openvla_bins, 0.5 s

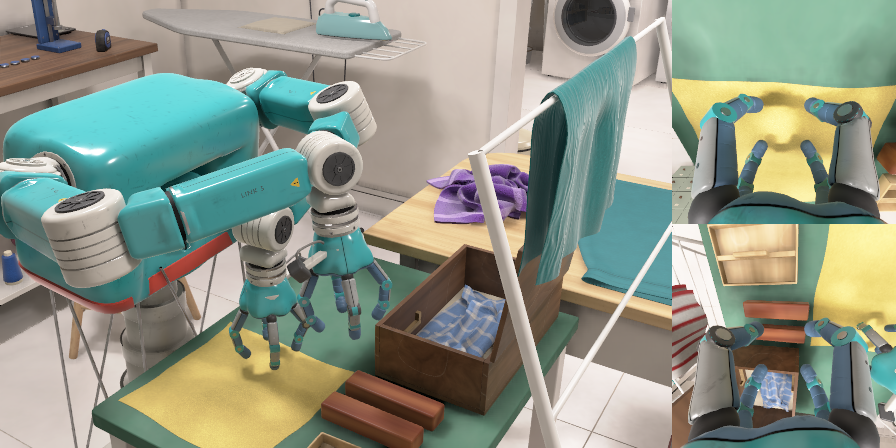R 16 122 1047, 12 92 36, -20 -34 92, 62, tips 0 -38 123, 38 0 123, 0 38 123, -38 0 123. L -101 192 1237, 2 90 44, 98 -10 18, 62, tips 0 38 123, 38 0 123, 0 -38 123, -38 0 124. Base. Camera 737, -1 -90 -44

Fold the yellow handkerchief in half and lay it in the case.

128 128 128 128 128 128 125 128 128 128 128 128 128 128 128 128 128 128 128 128 130 129 128 128 128 125 128 128 128 128 128 128 128 128 128 128 128 128 128 128 128
